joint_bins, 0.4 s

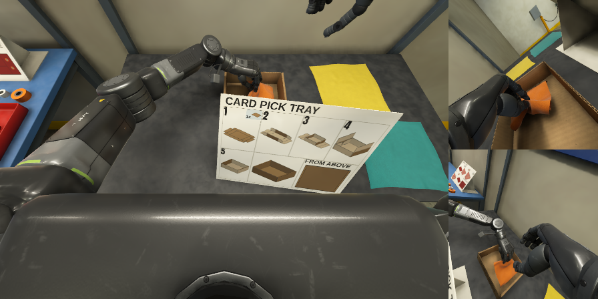R joints 110 72 -84 116 103 -54 21, 436 -201 373, 9 35 -93, 84 48 26, 44, tips 15 17 124, 21 76 126, 4 76 126, -13 77 122, -27 79 109. L joints 69 4 -78 44 125 -54 -78, 541 -118 67, -2 -38 -93, 4 93 -38, 0, tips 14 -43 124, 22 -54 126, 2 -50 125, -13 -47 122, -28 -49 109. Torso joints 326. Base. Head 0 66. Camera 61 -2 573, 39 0 -92, 0 -100 0

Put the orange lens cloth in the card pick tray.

128 128 128 128 128 128 128 117 128 128 128 128 128 128 128 128 128 128 128 128 128 128 128 117 126 136 111 127 121 107 0 128 128 128 128 128 128 128 128 128 128 128 128 128 128 128 128 128 128 128 128 128
